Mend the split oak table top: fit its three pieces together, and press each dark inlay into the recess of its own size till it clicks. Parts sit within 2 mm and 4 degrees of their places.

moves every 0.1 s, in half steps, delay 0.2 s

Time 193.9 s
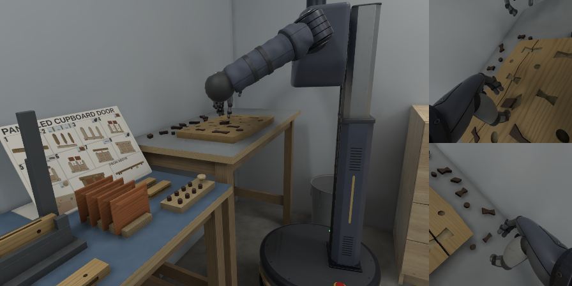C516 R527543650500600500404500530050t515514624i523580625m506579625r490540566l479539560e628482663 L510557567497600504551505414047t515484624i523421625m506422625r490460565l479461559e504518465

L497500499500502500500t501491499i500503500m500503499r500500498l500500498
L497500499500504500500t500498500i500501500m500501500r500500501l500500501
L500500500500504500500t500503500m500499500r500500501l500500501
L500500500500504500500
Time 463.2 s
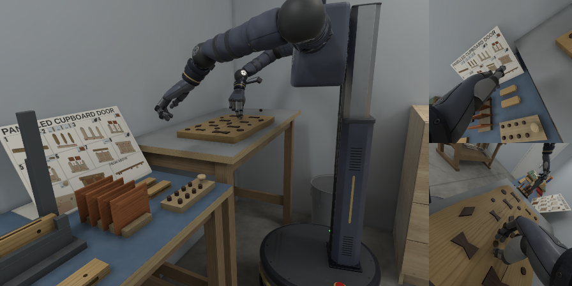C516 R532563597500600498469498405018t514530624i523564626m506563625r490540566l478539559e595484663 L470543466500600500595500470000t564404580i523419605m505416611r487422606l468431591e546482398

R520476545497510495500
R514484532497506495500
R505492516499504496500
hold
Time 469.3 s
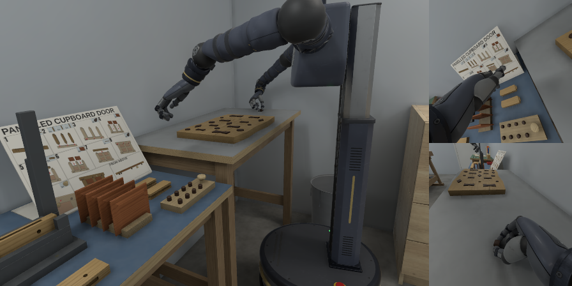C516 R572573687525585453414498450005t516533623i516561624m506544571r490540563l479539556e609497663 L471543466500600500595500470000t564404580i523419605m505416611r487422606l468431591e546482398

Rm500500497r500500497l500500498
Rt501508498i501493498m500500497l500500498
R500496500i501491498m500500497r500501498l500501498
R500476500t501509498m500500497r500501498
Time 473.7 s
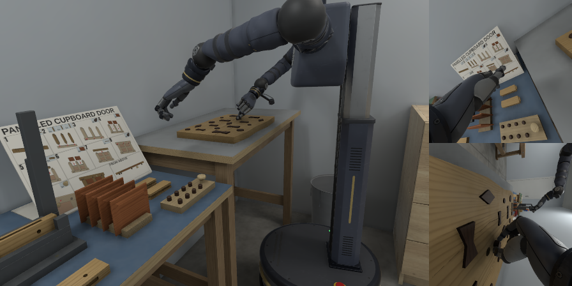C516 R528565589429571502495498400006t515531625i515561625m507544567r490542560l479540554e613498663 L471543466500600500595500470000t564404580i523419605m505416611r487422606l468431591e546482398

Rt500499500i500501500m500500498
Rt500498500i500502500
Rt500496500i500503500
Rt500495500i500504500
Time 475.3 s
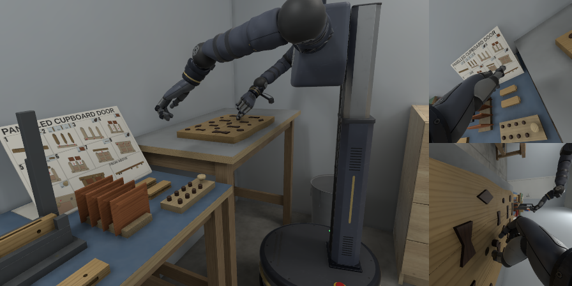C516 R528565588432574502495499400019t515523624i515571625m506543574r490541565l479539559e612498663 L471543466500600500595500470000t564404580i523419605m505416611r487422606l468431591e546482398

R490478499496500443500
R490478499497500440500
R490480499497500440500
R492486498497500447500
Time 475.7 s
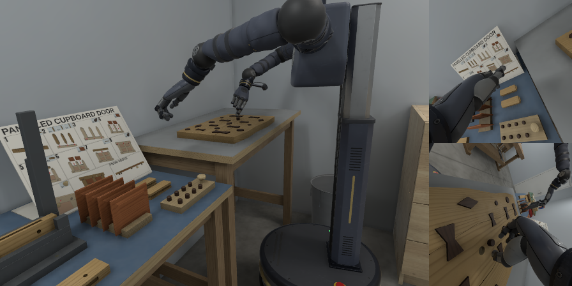C516 R527560589464593501495499400019t515523624i515571625m506543574r490540566l479539559e600490664 L470543466500600500595500470000t564404580i523419605m505416611r487422606l468431591e546482398

R493490497497500459500
R497494499499500477500
hold
hold
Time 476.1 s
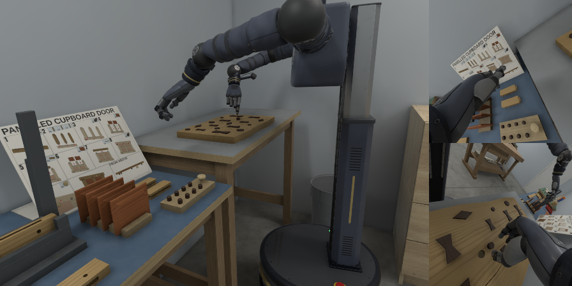C516 R527558588499600498495498400019t515523624i515571625m506543574r490540566l479539559e587490661 L470543466500600500595500470000t564404580i523419605m505416611r487422606l468431591e546482398

hold
hold
Rt500497501i500504501m500500503
Rt500487502i500515502m499501518
R500500500t500475501i503525501m499521540
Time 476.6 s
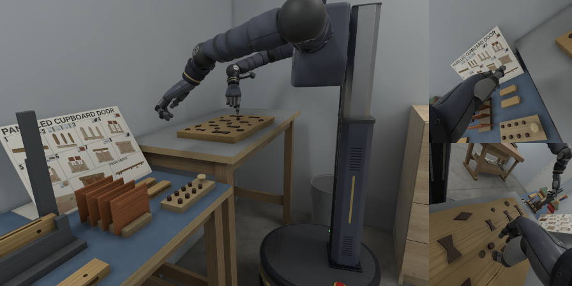C516 R527558589500600499494499400019t515523624i515571625m506543574r490540566l479539559e585489660 L471543466500600500595500470000t564404580i523419605m505416611r487422606l468431591e546482398

Rt500471498i507527498m499554545
Rt500478497i505519497m501554529
Ri506510498m501540509
Ri503503499m501518500
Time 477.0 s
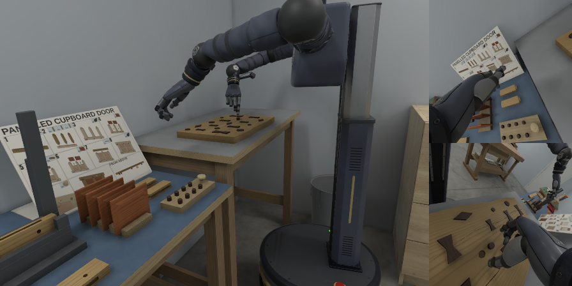C516 R527558589500600499494499400066t515500625i518596627m505565617r490540566l479539559e585489660 L471543466500600500595500470000t564404580i523419605m505416611r487422606l468431591e546482398

hold
hold
Rt500507501i500498500m500497500
R500502500t500516501i501490500m500488500
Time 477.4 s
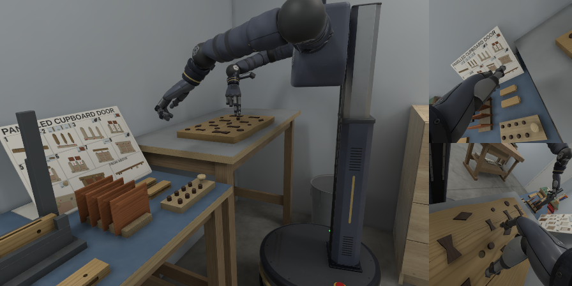C516 R527558589500600499494499400096t515488623i523603625m506606625r490540566l479539559e585490660 L470543466500600500595500470000t564404580i523419605m505416611r487422606l468431591e546482398

R500504500t500515501m500488500
R503506501t500512500i500494499m500488500
R503506501t500512500i500492499m500488500
Rt500514500i500490500m501488500
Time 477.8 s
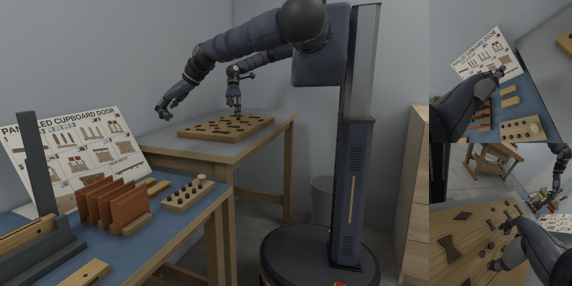C516 R527558589500600499494499400077t515502624i524592626m506596625r490540566l479539559e585490660 L470543466500600500595500470000t564404580i523419605m505416611r487422606l468431591e546482398

R500504500497500499500t500513500i500490500m501488500
R500506500t500510500i500489500m500488500
Rt500509500i500488500m500488500
R501504502t500507500i500488500m500490500
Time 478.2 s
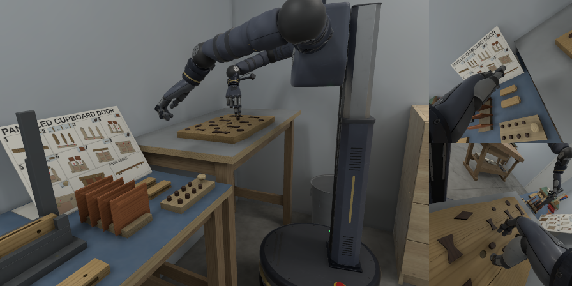C516 R527559589500600498494498400050t515517625i524582626m507581625r490540566l479539559e585490660 L471543466500600500595500470000t564404580i523419605m505416611r487422606l468431591e546482398

R501504502t500500499i500498500m500499500
R500506500t500501500i500496500m500497500
R502504499t500501500
R502504499r500500499l500500499
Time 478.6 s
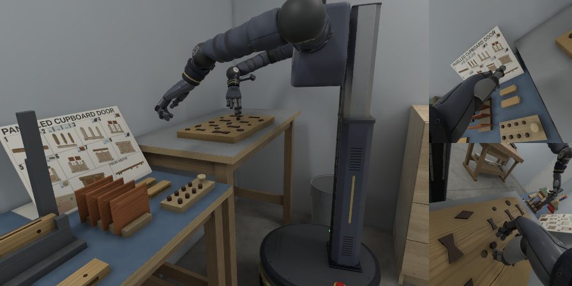C516 R527560589500600497494497400029t515525624i524570626m507569625r490540566l479539559e586491660 L471543466500600500595500470000t564404580i523419605m505416611r487422606l468431591e546482398

R501504502i500498500r499500500l501500500
R501506502t500501500r500500501
Rr500500501l500500501
R502504499
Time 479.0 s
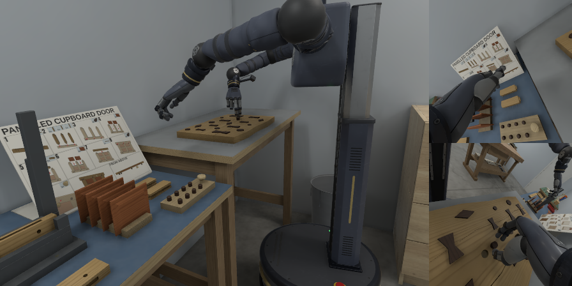C516 R528561589500600497494497400026t515526624i524567626m506567625r490540565l479539559e586491660 L470543466500600500595500470000t564404580i523419605m505416611r487422606l468431591e546482398

R502504499i500501500
R502506499
hold
R501502502
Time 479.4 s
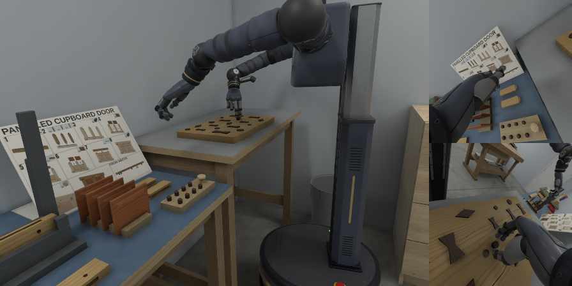C516 R528562589500600497494497400025t515527624i524566626m506567625r490540566l478539560e586492660 L470543466500600500595500470000t564404580i523419605m505416611r487422606l468431591e546482398

R499504503
R500508500
hold
hold
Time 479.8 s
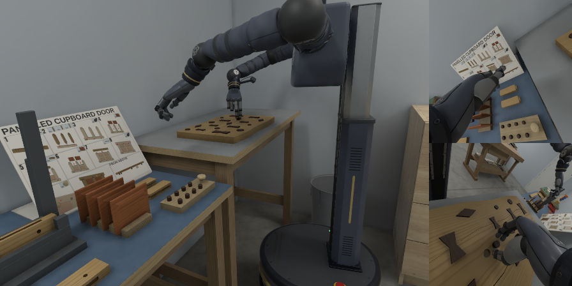C516 R528563589500600497494497400025t515527624i524567626m506567625r490540566l478539560e586492660 L471543466500600500595500470000t564404580i523419605m505416611r487422606l468431591e546482398

hold
Rt500505500i500493500m500495500
hold
Rt500505500i500493500m500495500
Rt500505500i500493500m500495500
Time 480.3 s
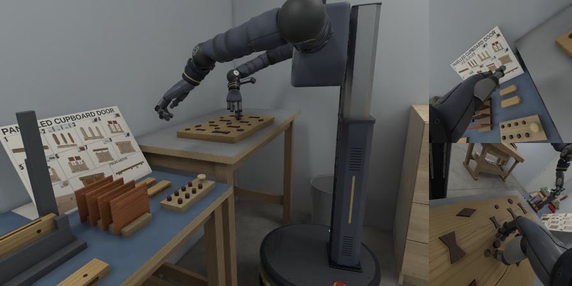C516 R528564589500600497494497400023t515528624i524566626m506566625r490540566l478539560e586493660 L471543466500600500595500470000t564404580i523419605m505416611r487422606l468431591e546482398

Rt500504500i500493500m500495500
Rt500499500i500498499m500494500
Rt501505498i499496498m500498498r500500499l501500499
Rm500500498r500500497l501500498
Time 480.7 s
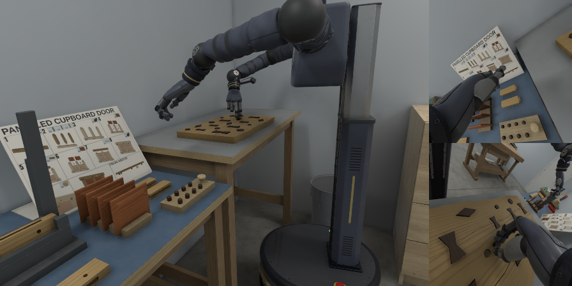C516 R528564589500600497494497400011t515532625i524558627m507560626r490540566l478539560e586493660 L471543466500600500595500470000t564404580i523419605m505416611r487422606l468431591e546482398

Rl500500497
Rt500505499i499498500r500500497
R500500500
hold
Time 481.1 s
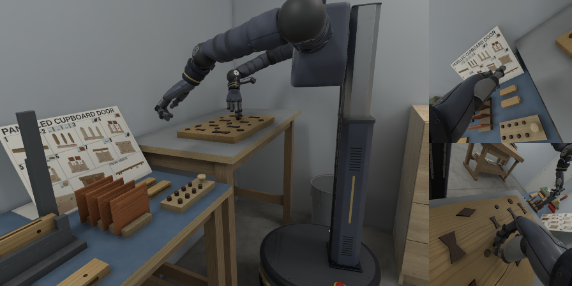C516 R528564589500600497494497400011t515532624i524557626m507560625r490540564l479539558e586493660 L470543466500600500595500470000t564404580i523419605m505416611r487422606l468431591e546482398

hold
hold
R500498500t501505499i500497499m500498500r500501499l501501499
R501496502
R503496505t501506499i499496499r500501498l500501498
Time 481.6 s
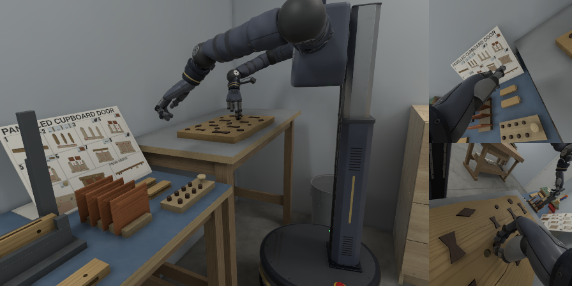C516 R528564589500600497494497400011t514533624i524557626m507560625r490540562l478539557e586493660 L471543466500600500595500470000t564404580i523419605m505416611r487422606l468431591e546482398

R507498510m499497499
R510498519t500502499i500498499
R514500525
R514502525
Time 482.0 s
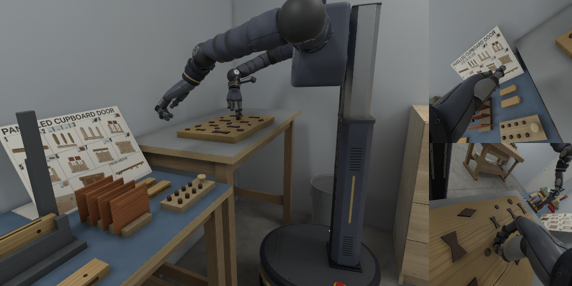C516 R528563590500600497494497400003t515538624i523554625m506559625r490541560l478541555e587492660 L471543466500600500595500470000t564404580i523419605m505416611r487422606l468431591e546482398

R510502519t500501500
R505502511
hold
hold
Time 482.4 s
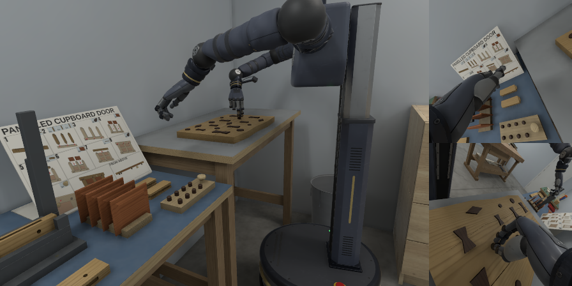C516 R531563595500600497494497400002t515538623i524552625m506557624r490541560l478541554e592492662 L471543466500600500595500470000t564404580i523419605m505416611r487422606l468431591e546482398

R497502499
Re492494498
R496502501
hold
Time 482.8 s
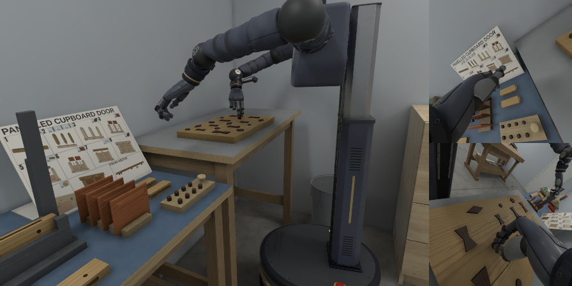C516 R531563595500600497494497400001t516538623i524552625m506557624r490541560l478541554e592492662 L471543466500600500595500470000t564404580i523419605m505416611r487422606l468431591e546482398

R494502502
R491502501i500499500
R491502501t499501500
R492504503m500498500
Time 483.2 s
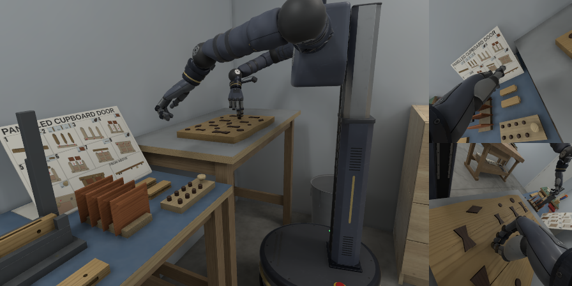C516 R530563595500600497494497400001t517539623i524552625m506558624r490541560l478541554e591491662 L471543466500600500595500470000t564404580i523419605m505416611r487422606l468431591e546482398

R492504503r500500499
R492504503i499499500l500500499
hold
hold
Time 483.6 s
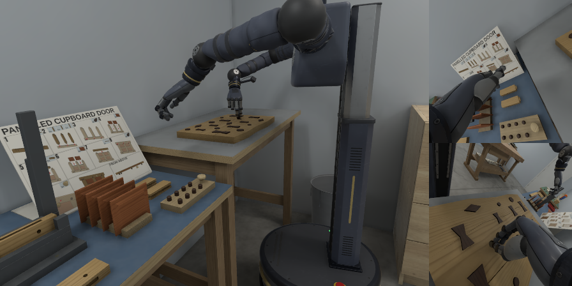C516 R529563596500600497494497400000t517539623i524552625m506557625r490541560l478541554e590491661 L471543466500600500595500470000t564404580i523419605m505416611r487422606l468431591e546482398

hold
R495504503
R492502503
R491502504
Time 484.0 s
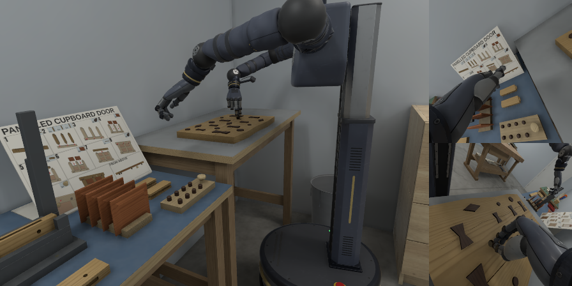C516 R528563596500600497494497400000t517539623i523552625m506557625r490541559l478540554e589491661 L471543466500600500595500470000t564404580i523419605m505416611r487422606l468431591e546482398

R491502504
R492502503
R493502500
R496500501
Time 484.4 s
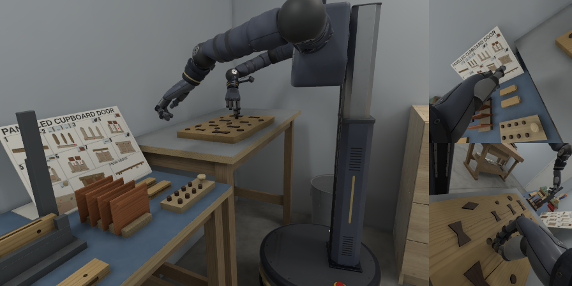C516 R527563596500600497494497400000t516539623i523552625m506557625r490541559l478540554e588491661 L471543466500600500595500470000t564404580i523419605m505416611r487422606l468431591e546482398

R498498501
hold
Rt499500500
Rr500500501l501500501
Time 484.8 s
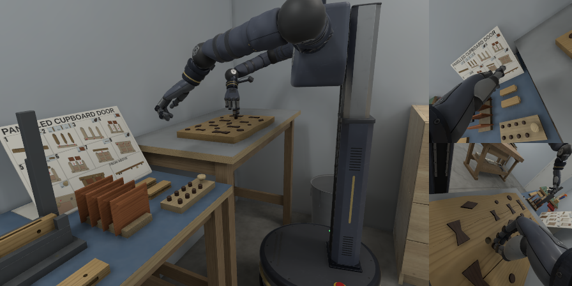C516 R526563597500600497494497400000t516539623i523552625m506556625r490541559l478540554e588491661 L470543466500600500595500470000t564404580i523419605m505416611r487422606l468431591e546482398

hold
Ri500501500m501500500
Rt500497500i501504500m501503500r500500502l500500501
Rt500492501i501511501m500508501r499500503l501499503
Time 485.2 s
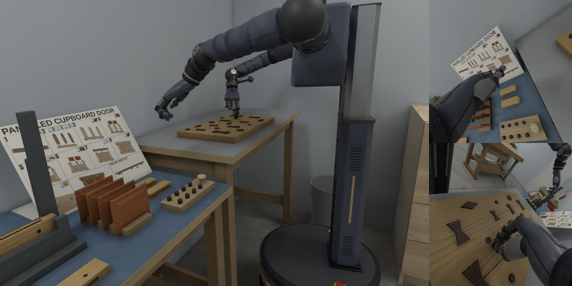C516 R526563596500600497494497400000t515539623i523552625m506556625r490541560l479540554e588491661 L471543466500600500595500470000t564404580i523419605m505416611r487422606l468431591e546482398

Rt500489501i501514501m500510501r499500504l500498503
Rt500491500i500511500m500508500l500498503
Rt500495500r500500502l500500502
Rr500500502
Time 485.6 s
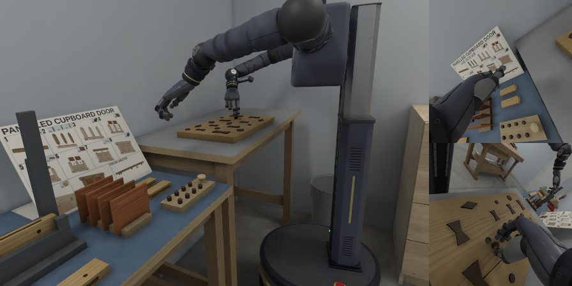C516 R526563596500600497494497400019t515530624i524564626m506565626r490541564l479539557e588491661 L471543466500600500595500470000t564404580i523419605m505416611r487422606l468431591e546482398

hold
Rr500499501l500500501
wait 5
R501504502
R501508504
R499510503
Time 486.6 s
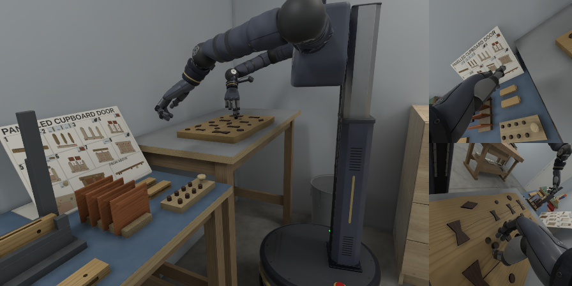C516 R526563596500600497494497400026t515527624i524567625m506567625r490540566l478539560e588491661 L471543466500600500595500470000t564404580i523419605m505416611r487422606l468431591e546482398

R500506500
R500504500
hold
hold
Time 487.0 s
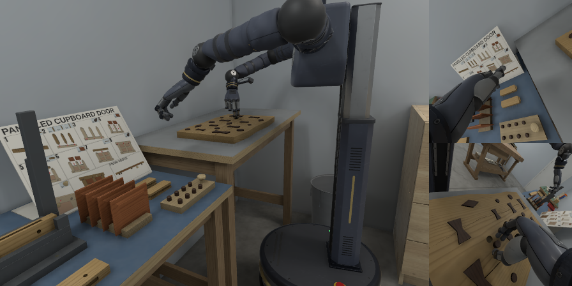C516 R526564597500600497494497400026t515527624i524567625m506567625r490540566l478539560e588492661 L471543466500600500595500470000t564404580i523419605m505416611r487422606l468431591e546482398

hold
Rt500504500i500496500m500496500
hold
Rt500504500i500496500m500496500
Rt500504500i500496500m500495500
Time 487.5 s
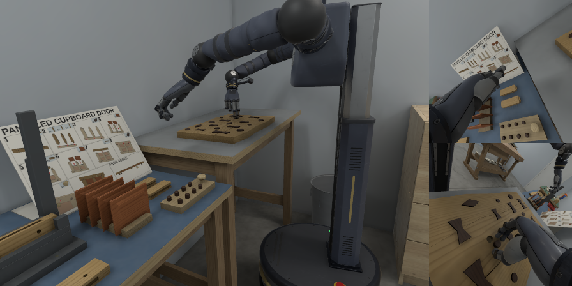C516 R526565597500600497494497400022t515528624i524565625m506565625r490540566l478539560e588492661 L470543466500600500595500470000t564404580i523419605m505416611r487422606l468431591e546482398

Ri500496500
Ri500498500m500499500
Rt500504499m500499499r500500499l501500499
Rt501508498i499497499m500497499r500500497l501500497
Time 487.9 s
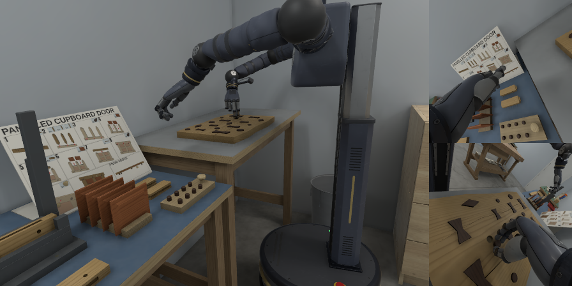C516 R526565597500600497494497400013t515532624i524560625m507561625r490540566l478539560e588492661 L471543466500600500595500470000t564404580i523419605m505416611r487422606l468431591e546482398

hold
Ri499496499m499495499r500500497l501500497
Rt500507498r500500497l501501497
Ri500496499
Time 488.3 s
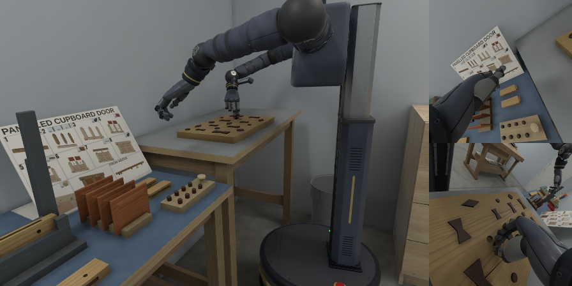C516 R526565597500600497494497400011t515534624i523560625m507561625r490540564l479539557e588492661 L470543466500600500595500470000t564404580i523419605m505416611r487422606l468431591e546482398

Rm500496498r500500497l500500498
Rl500500498
Rr500501497l500500498
R500498500
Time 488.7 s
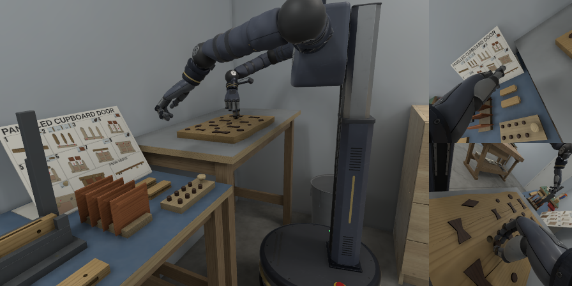C516 R526565597500600497494497400011t515534624i524560625m506560625r490540560l479540554e588492661 L471543466500600500595500470000t564404580i523419605m505416611r487422606l468431591e546482398

R500496500r500501498l500501498
R504494499
R511494498
R514496496r500501499l500501499
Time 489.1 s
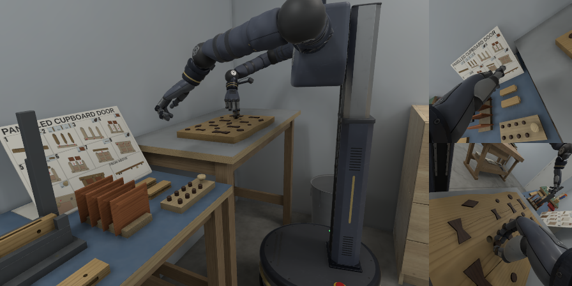C516 R526564597500600497494497400011t515534624i524559625m506560625r490541557l478540552e588492661 L470543466500600500595500470000t564404580i523419605m505416611r487422606l468431591e546482398

R520500494
R520502494
R515504497r499502499
R509504499
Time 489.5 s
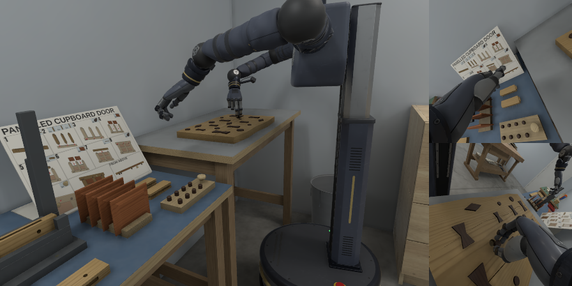C516 R530564596500600497494497400011t515534624i524559625m506560625r490542556l478542551e590492661 L470543466500600500595500470000t564404580i523419605m505416611r487422606l468431591e546482398

hold
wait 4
R499502498
R499504498
R500504500
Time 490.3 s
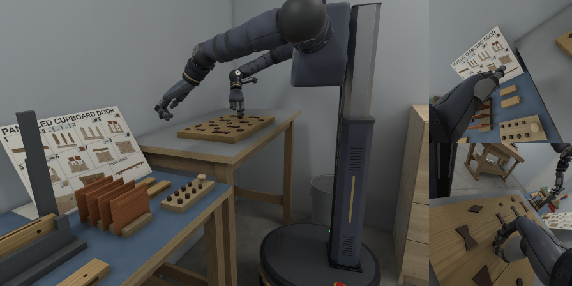C516 R531564596500600497494497400011t515534624i524559625m506560625r490543556l478542550e592492662 L471543466500600500595500470000t564404580i523419605m505416611r487422606l468431591e546482398

R500504500
hold
hold
Rt500510497i499495498m500495498r500500501l500500501
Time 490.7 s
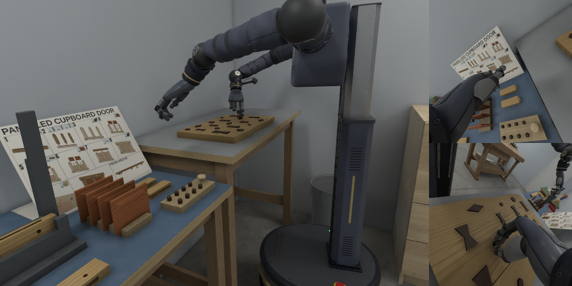C516 R531565596500600497494497400011t515534624i524560625m506560625r490543556l478542550e591492662 L470543466500600500595500470000t564404580i523419605m505416611r487422606l468431591e546482398

R500502500t501518494i498491497m500492497l501500501
Rt502523491i497488496m500489495
Rt502524491
R500502500m499489495r500500499
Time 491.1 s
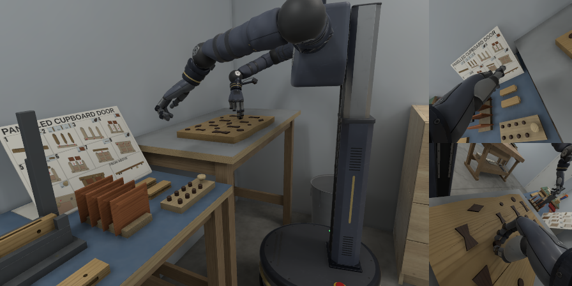C516 R531565596500600497494497400010t515534624i524559625m506559625r490543556l478542551e591492662 L471543466500600500595500470000t564404580i523419605m505416611r487422606l468431591e546482398

R500504500
R500506500t502522491
Rt502520492i498489496m500491496
Rt502518493i499490496
